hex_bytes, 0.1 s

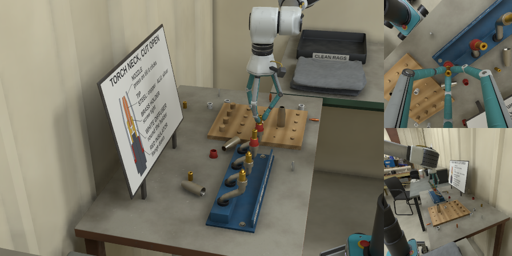R 184 701 1341, 0 100 0, -100 0 -7, 9, tips 0 -11 199, 10 6 199, -9 5 199. Base. Camera 869, -1 48 88, 100 2 0

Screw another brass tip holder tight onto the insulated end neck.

8008008007F57FDA99FFF800800800800800800800800800800800800
